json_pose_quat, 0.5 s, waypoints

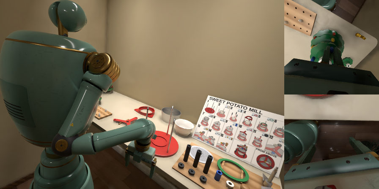R 60 -450 -1, 0 0 -100, 0 -100 0, 110. L 422 246 167, 0 0 -100, 3 100 0, 12. Base. Camera -387 -610 508, 87 37 -32, 42 -90 11
{"right": {"position": [0.060, -0.450, -0.001], "rotation": [0.000, -1.000, 0.000, 0.000], "gripper": 0.110}, "left": {"position": [0.422, 0.246, 0.167], "rotation": [0.002, 0.013, 1.000, -0.001], "gripper": 0.012}, "base": [0.000, 0.000, 0.000]}

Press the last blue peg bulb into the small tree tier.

{"right": {"position": [0.060, -0.450, 0.000]}, "left": {"position": [0.421, 0.244, 0.156], "rotation": [0.000, 0.005, 1.000, -0.001], "gripper": 0.000}}
